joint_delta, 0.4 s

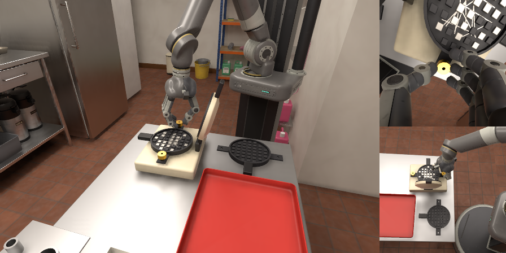R joints 41 24 34 117 -35 49 38, 527 -105 88, 4 -3 -100, 72 -69 5, 23, tips 0 -22 175, 30 20 177, 0 24 178, -30 19 177. Torso joints 673. Base. Camera 1097 368 497, -69 -51 -51, -60 80 0

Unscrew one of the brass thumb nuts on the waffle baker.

R605531609504449507056485t500504498i500500500m500494499r500501500 B500500500
